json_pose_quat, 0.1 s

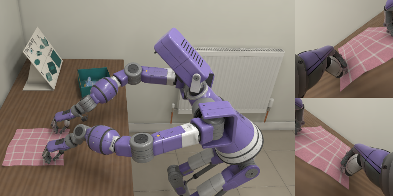R 784 -92 16, 26 0 -97, 97 0 26, 6, tips 15 38 123, 21 59 125, 4 60 126, -13 60 121. L 785 107 16, 26 0 -97, -97 0 -26, 5, tips 16 -39 123, 21 -59 125, 4 -60 126, -12 -60 122. Base. Camera 509 1202 1051, -11 -84 -54, -99 9 6
{"right": {"position": [0.784, -0.092, 0.016], "rotation": [0.092, 0.702, 0.700, 0.091], "gripper": 0.006, "thumb": [0.015, 0.038, 0.123], "index": [0.021, 0.059, 0.125], "middle": [0.004, 0.060, 0.126], "ring": [-0.013, 0.060, 0.121]}, "left": {"position": [0.785, 0.107, 0.016], "rotation": [0.090, -0.700, 0.702, -0.092], "gripper": 0.005, "thumb": [0.016, -0.039, 0.123], "index": [0.021, -0.059, 0.125], "middle": [0.004, -0.060, 0.126], "ring": [-0.012, -0.060, 0.122]}, "base": [0.000, 0.000, 0.000]}

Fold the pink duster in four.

{"right": {"position": [0.781, -0.092, 0.017], "rotation": [0.094, 0.702, 0.700, 0.092], "gripper": 0.012, "thumb": [0.015, 0.033, 0.125], "ring": [-0.013, 0.061, 0.121]}, "left": {"position": [0.782, 0.107, 0.015], "rotation": [0.092, -0.700, 0.702, -0.093], "gripper": 0.012, "thumb": [0.016, -0.032, 0.126], "index": [0.021, -0.059, 0.126]}, "base": [-0.046, 0.001, -0.001]}
